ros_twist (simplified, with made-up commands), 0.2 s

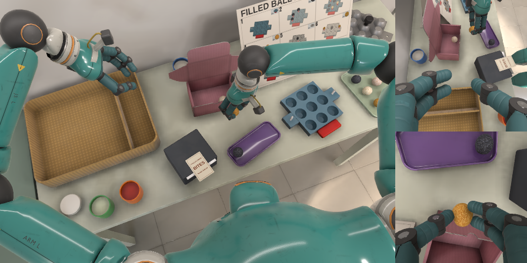R 442 -57 102, 3 9 -100, -37 93 8, 19, tips 0 -18 145, 12 17 147, -12 19 146. L 482 206 310, 2 -57 -82, -100 -2 -1, 25, tips 0 22 145, 12 -20 146, -12 -20 146. Base. Camera 61 112 885, 40 -5 -92, -22 -97 -4

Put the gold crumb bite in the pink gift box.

right_twist: {linear: {x: 0.230, y: 0.110, z: 0.050}, angular: {x: -0.19, y: 0.06, z: 0.13}}
right_gripper: {position: 0.017}
right_thumb: {thumb_x: 0.000, thumb_y: 0.000, thumb_z: 0.000}
right_index: {index_x: 0.000, index_y: 0.000, index_z: 0.000}
right_middle: {middle_x: 0.000, middle_y: 0.000, middle_z: 0.000}
left_twist: {linear: {x: 0.000, y: 0.000, z: 0.000}, angular: {x: 0.00, y: 0.00, z: 0.00}}
left_gripper: {position: 0.026}
left_thumb: {thumb_x: 0.000, thumb_y: 0.000, thumb_z: 0.000}
left_index: {index_x: 0.000, index_y: 0.000, index_z: 0.000}
left_middle: {middle_x: 0.000, middle_y: 0.000, middle_z: 0.000}
cmd_vel: {linear: {x: 0.000, y: 0.000}, angular: {z: 0.00}}
